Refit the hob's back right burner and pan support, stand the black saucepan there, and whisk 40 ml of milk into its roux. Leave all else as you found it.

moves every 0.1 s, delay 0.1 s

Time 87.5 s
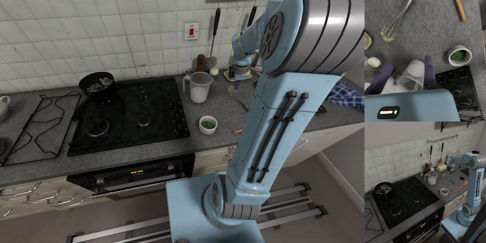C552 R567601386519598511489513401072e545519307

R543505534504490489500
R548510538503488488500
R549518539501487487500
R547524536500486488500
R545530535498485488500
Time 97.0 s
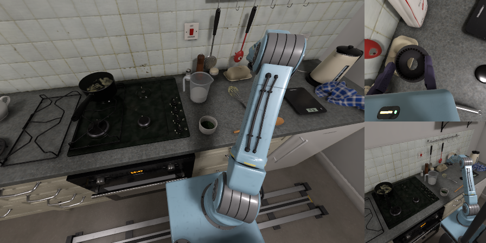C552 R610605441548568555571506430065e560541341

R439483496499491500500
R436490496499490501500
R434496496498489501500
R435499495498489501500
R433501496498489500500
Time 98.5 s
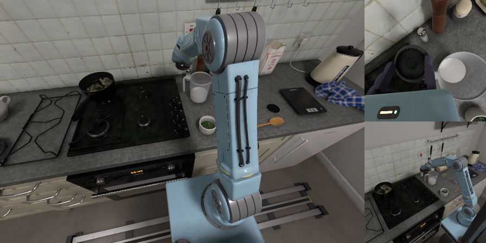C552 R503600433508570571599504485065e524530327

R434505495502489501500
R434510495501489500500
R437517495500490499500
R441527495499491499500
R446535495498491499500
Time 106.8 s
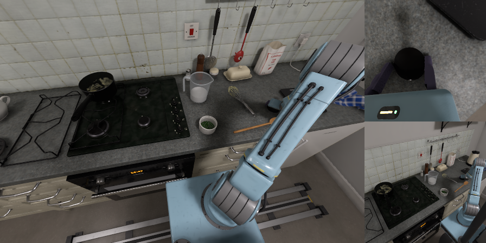C552 R643646391533578553585500447072e589543328

hold
R500500500
hold
hold
hold
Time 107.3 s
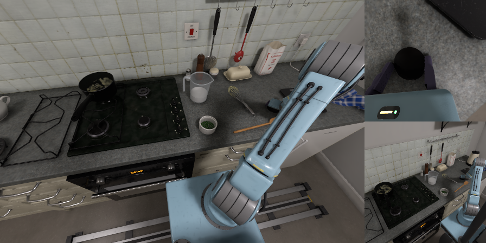C552 R643646391534578553584500446069e588543328

R500500500500500500490
hold
hold
hold
hold
R498491500
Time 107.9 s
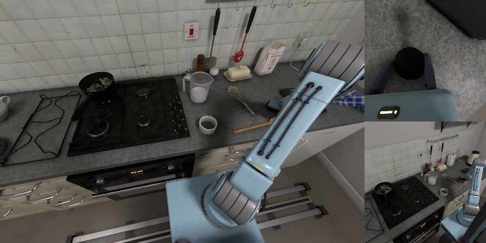C552 R643646391534578553584500446069e588543328

R494481501500499500500
R482470503501498499500
R469464505502498499500
R457458508502497498500
R453455508502496497500
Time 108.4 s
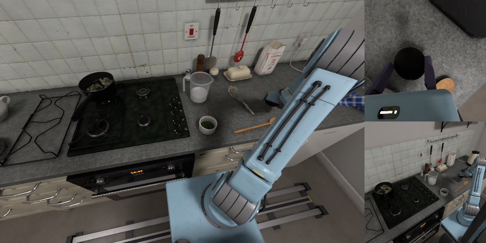C552 R631630393533576556586499450069e578532320

R449456510503496497500
R446460510503495498500
R443465510503494498500
R440470511502493499500
R436477512501491500500
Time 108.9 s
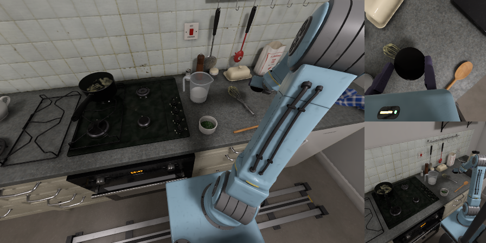C552 R600609398530572563591498459069e558521309

R436484511501491500500
R433490511500490500500
R430495512499490500500e476497497
R433498511499490501500e478499501
R431500511499489501500
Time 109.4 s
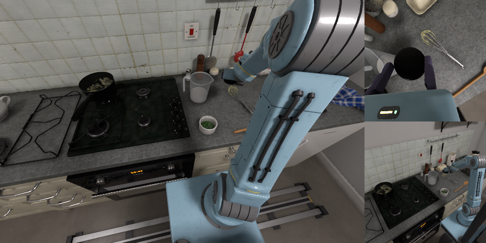C552 R563604404518572567597498476069e545519305

R433500511499490501500
R432500511499490501500
R432500511499490501500
R432501511500490501500
R432501511500491501500
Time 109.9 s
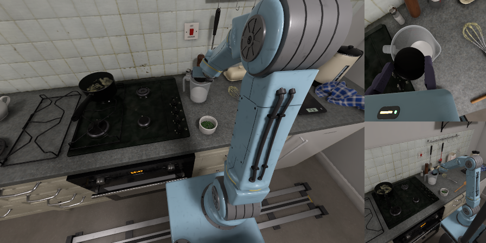C552 R527604410504573568600499495069e536520309

R431503511500492501500
R432506511500493501500
R433510510499493500500
R434515510499493500500
R436519510499494501500
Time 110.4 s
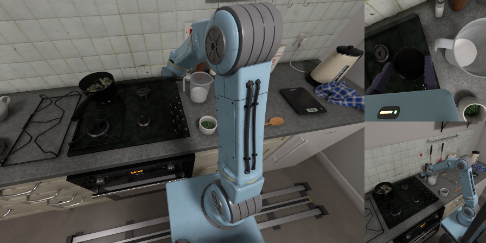C552 R490608415495574567600499508069e523527320

R437525509498495500500
R440529509498496500500
R442533509498497500500
R444536509498498500500e461534522
R456534508499498500500
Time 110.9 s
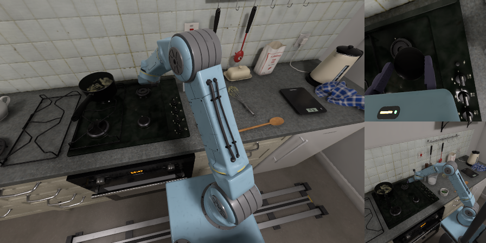C552 R457625420491577563599500515069e504542334

R467531508
R483525509500499500500
R493520507
R499510504
hold
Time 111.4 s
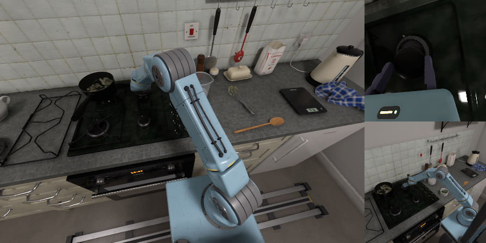C552 R448637424490578562599500516069e495553339

hold
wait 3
R501500501
hold
hold
hold
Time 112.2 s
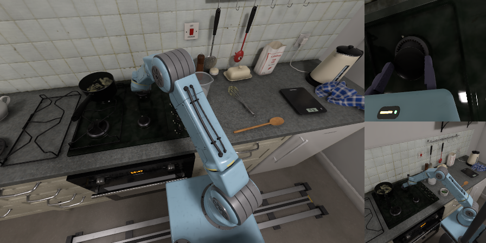C552 R448637424490578562599500516069e496553340

R499501505
R498502511
R498504513
R497505510
R499506505
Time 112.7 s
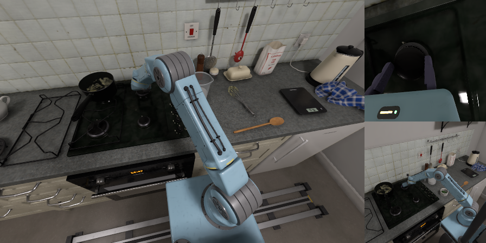C552 R447639429490578562599500516069e496557343

R500506502500500500510
R500504500
hold
R500500500
R501499500
hold
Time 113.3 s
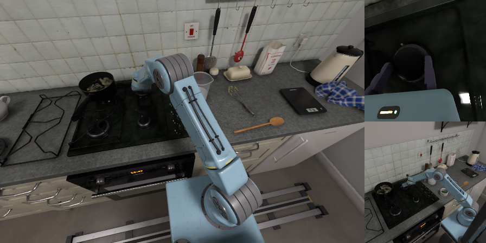C552 R447641429490578562599500516072e495558344

hold
hold
R501494494
R502487487
R503477482
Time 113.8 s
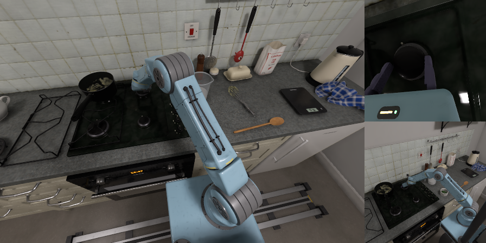C552 R447638427490578562599500516072e496555341

R503469480
R503459478
R504453476
R505451477
R505451477
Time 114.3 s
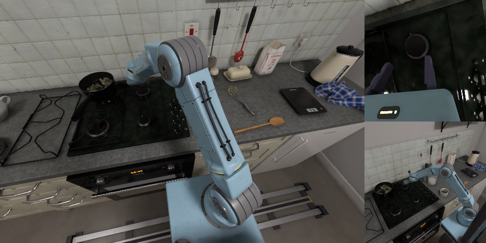C552 R450616415490577563599500516072e504539329

R505454478
R504458480
R503468485
R502479490
R501490495
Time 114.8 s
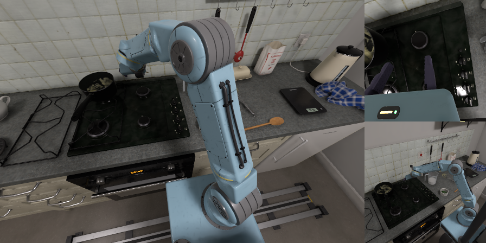C552 R452596405490577562599500516072e511530319

hold
hold
hold
hold
B500507500
B500518500
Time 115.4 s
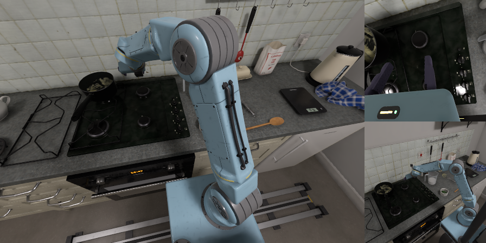C552 R452595405490578562599500516072e511529319

R498500500 B500531500
B500543500
B500551500
B500557501
B500560501
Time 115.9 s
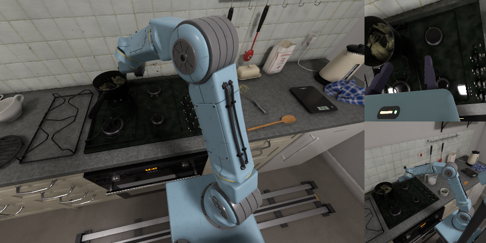C552 R452595405490578562599500516072e511529319

B500560500
B500558500
B500551500
B500543501
B500532501
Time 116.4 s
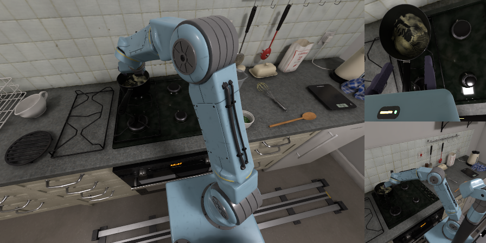C552 R452595405490578562599499516072e512529319

B500520500
hold
hold
hold
hold
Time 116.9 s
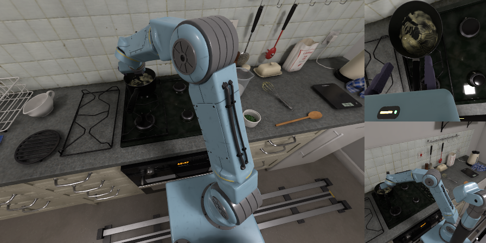C552 R452595405490578562599500516072e511529319

hold
hold
R494500498501496500500
R486500495503490501491
R476499492505484502500
R468499490507479503484
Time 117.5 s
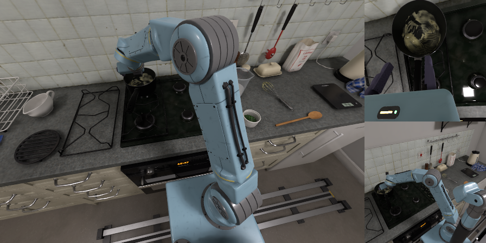C552 R448595403483576563597500526068e512529318

R462499488509475503500
R460499486511474504493
R458499485512474505500
R458500484512474505491
R458505484511473506500
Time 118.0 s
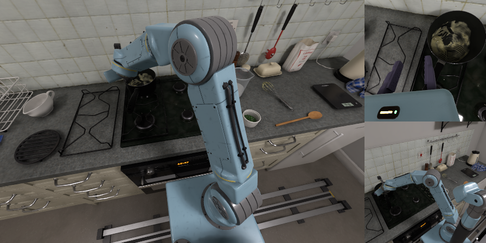C552 R426595396449561561575497566046e508530318

R459511483509472506487
R463521483505472504500e483516514
R469528486502471502500e492521531
R478533490499473499500e490524531
R484535490497474496500e486525526
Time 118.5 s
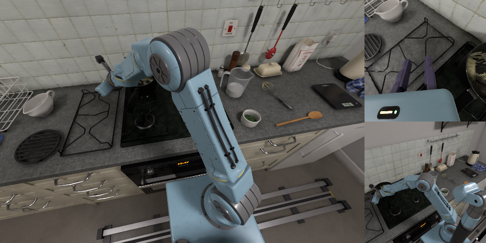C552 R407605388420551532533492594029e498539324

R489537491495475492500e482528523
R492537493495476488500
R493535493496478484500
R495532495498481482500
R497525496500486484500
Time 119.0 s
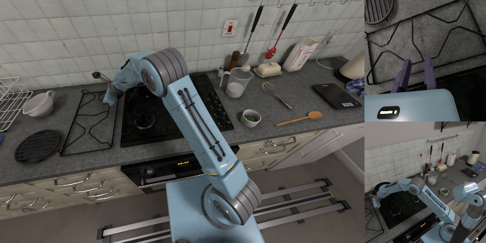C552 R402624383428569493488498599029e486554333

R498518497501491488500
R499509498500495493500
hold
hold
hold
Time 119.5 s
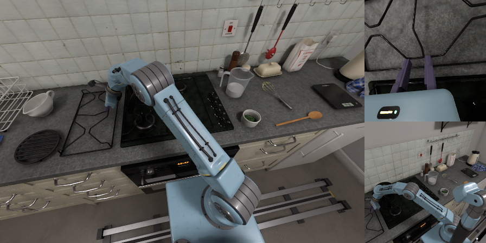C552 R401630382441579485476500597029e481559334

R497506499500501500500
R494511498500501500496
R492516496
R492516496500501500500
R491514496
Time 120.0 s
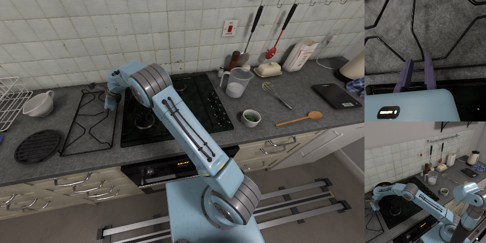C552 R399635381440579485477501597025e479562334

R491512497
R492512498
R493510499500500501489
R496506497
R499502497
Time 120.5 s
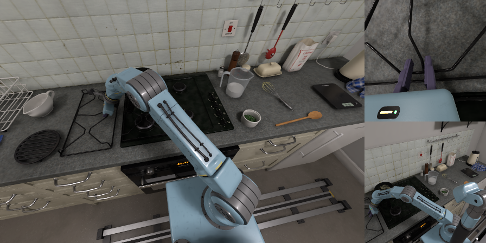C552 R394642380440579486477501597019e476566334

R501499498
R500500499
R500500499
R500500499500500499486
hold
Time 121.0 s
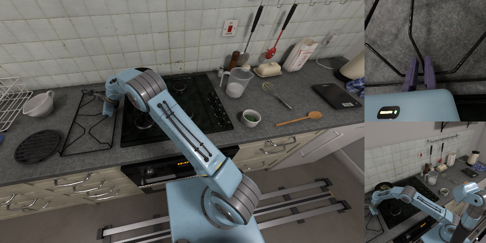C552 R395642379440579486477500597014e476566334

hold
hold
hold
hold
hold
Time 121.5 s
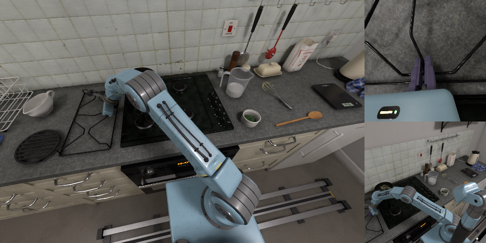C552 R395642379441579485476500597005e476566334

hold
R500494501
R500487500
R500477499
R499472498
R500473499
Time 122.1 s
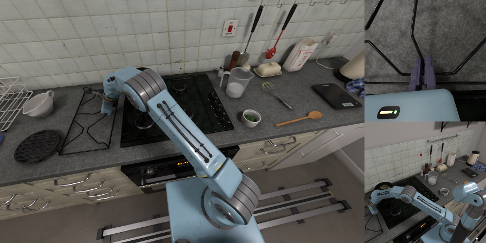C552 R395636378441580486477501597005e477562331

R501481499500500502500
R501489500
hold
hold
hold
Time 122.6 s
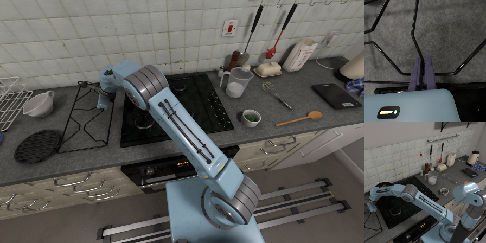C552 R395629378441579486477500597005e478560330

R501490500499500502500
R503480499498499503500
R506467499497499503500
R510459500496498503500
R519452502495498504500
